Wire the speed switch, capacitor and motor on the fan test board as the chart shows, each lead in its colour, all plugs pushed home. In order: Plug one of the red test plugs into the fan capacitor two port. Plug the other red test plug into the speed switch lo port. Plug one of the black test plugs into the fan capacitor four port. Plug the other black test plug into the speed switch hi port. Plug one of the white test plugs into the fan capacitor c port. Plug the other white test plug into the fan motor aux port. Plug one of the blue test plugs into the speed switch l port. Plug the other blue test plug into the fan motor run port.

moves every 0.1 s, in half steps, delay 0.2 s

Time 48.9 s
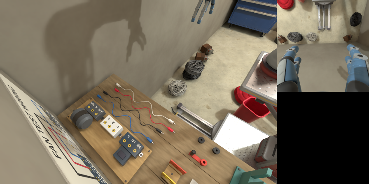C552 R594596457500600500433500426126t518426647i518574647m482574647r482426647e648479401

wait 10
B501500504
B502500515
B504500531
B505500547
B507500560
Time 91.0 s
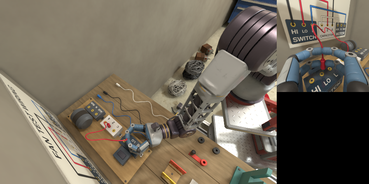C552 R485637288403500477477500597000t519493629i518505630m482512629r482487630e566545315

R500508500
R500510500
R500510500
R500512500
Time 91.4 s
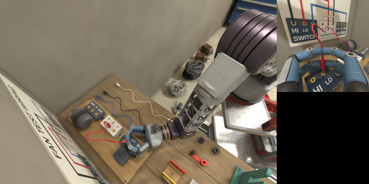C552 R485638288403500477477500597000t519493629i518505630m482512629r482487630e566546314

R500514500
R500512500
R500510500
R500508500
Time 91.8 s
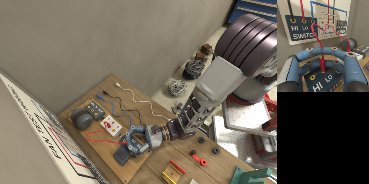C552 R485640288403500477477500597000t519493629i518505630m482512629r482487630e564548313

hold
R500504500
hold
hold
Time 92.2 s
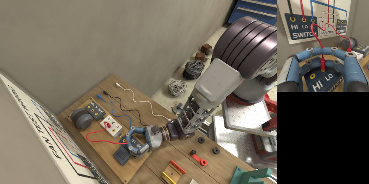C552 R485641288403500477477500597000t519493629i518505630m482512629r482487630e564549313

R500508500t500510494i500483488m500484490r500517490
R500512500t500514490i500477482m500478485r500523485
R500518500t500515490m500477485r500523484
R500522500i500477482
R500524502t499512492i500480485m500480488r500520487
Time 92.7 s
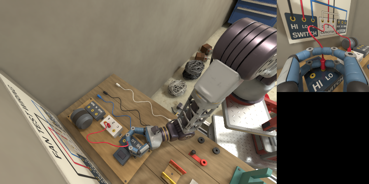C552 R485642287403500477477500597000t519494629i518504629m482512629r482488629e564550312

R500522500t499510494i500483488m500484491r500516491
Rt500507496i500486492m500487494r500513494
Rt500505497i500490494m500491496r500509496
Rt500503499i500493496m500495498r500505498
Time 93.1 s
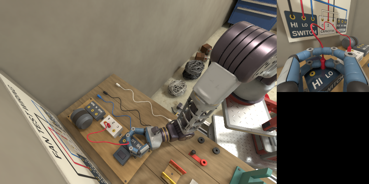C552 R485643288403499477477500597000t518494629i518504630m482512629r482488629e563551312

Rt500502499i500495497m500496499r500503499
hold
hold
Rr500504499
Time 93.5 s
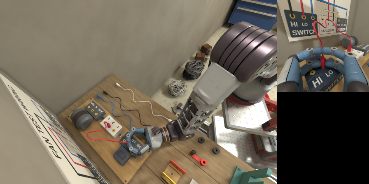C552 R485644288403500477477500597000t519493630i518504630m482513629r482488629e563552312

hold
hold
R496506500t500500499i500499498m500498499r500501499
R496502500t500494501i500508500m500503501r500497501
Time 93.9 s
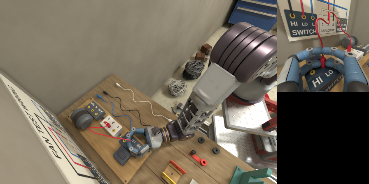C552 R485644288403500477477500597000t519493630i518504630m482513629r482488629e563552312

R498500500t500489501i500514500m500506501r500493501
Rt500490500i500514500m500507501
Rm500505501r500494501
Rr500497501
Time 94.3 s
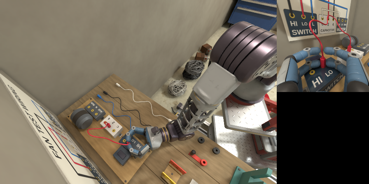C552 R485644288403501477477500597008t519487631i518510630m482515630r482485630e563551312

Ri500501500r500499500
hold
hold
hold
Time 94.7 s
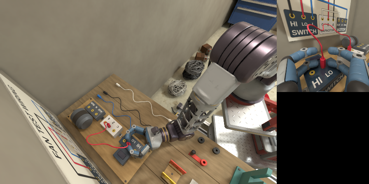C552 R485644288403500477477500597023t519480630i518520630m482520631r482480631e563551312

hold
hold
R521492506504498496500
R539482510509496493500
R545470510519494490500
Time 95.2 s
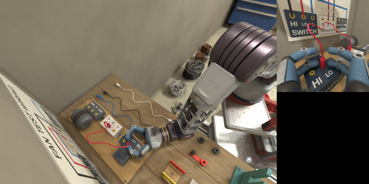C552 R485644288403500477477500597023t519480630i518520630m482520631r482480630e563551312

R533472509527494487500
R525468508535494485500
R519470506537492484500
R511472509537490486500
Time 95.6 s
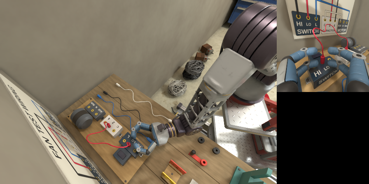C552 R492640289404509474473490596023t519480630i518520630m482520631r482480630e569541315

R504478516537490488500
R498482522539490488500
R492486525539490486500
R487490529539490486500
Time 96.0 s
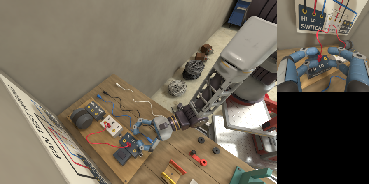C552 R495635291407523473467472590023t519480630i518520630m482520631r482480630e578529322

R483492534537490486500
R481494536537488486500
R478496540537488486500
R476498542537486486500
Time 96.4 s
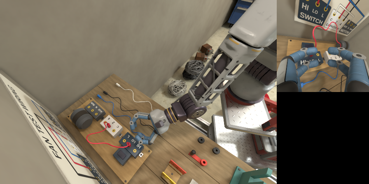C552 R493633296411538475458452577023t519480630i518520630m482520631r482480630e584522330

R474498543535486487500
R472500543535484485500
R470500545533484485500
R470502547533482485500
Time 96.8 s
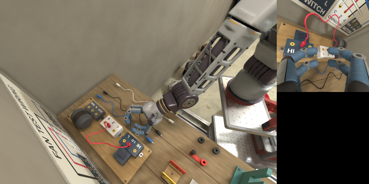C552 R489633304417552478447439558023t519480630i518520630m482520631r482480630e586519337

R470502545533480485500
R470502545531480483500
R470502545531478483500
R470502547529476483500
